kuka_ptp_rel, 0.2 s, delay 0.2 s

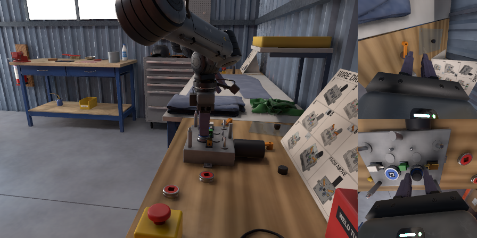R joints 21 18 -70 89 -70 -62 -52, 252 -35 84, 0 0 -100, 15 -99 0, 33. L joints -2 61 -72 118 36 -45 -57, 305 272 157, 62 0 -79, 73 -35 58, 24. Torso joints 715. Base. Camera 291 -775 359, -15 94 -31, 99 16 0

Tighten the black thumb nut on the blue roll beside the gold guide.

R: PTP_REL {A1 3.28, A2 0.49, A3 -4.50, A4 0.72, A5 1.48, A6 2.97, A7 -15.33}
L: PTP_REL {A1 -0.06, A2 0.15, A3 -0.02, A4 0.20, A5 0.10, A6 -0.06, A7 -0.05}
SET_torso({t1 -0.9})
